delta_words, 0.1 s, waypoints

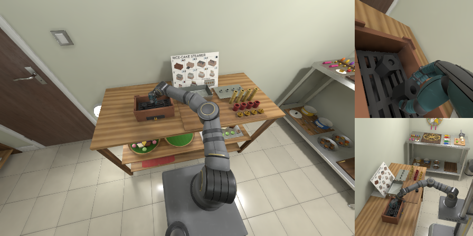R -173 604 631, -3 100 7, -67 -7 74, 34, tips 13 15 105, 20 62 105, 6 61 106. Base. Camera 711, 0 79 62, 100 0 0

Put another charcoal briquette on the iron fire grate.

R down 26 near 1 tipaway 0 close 15t501511498i499494499m499493498 B500500500
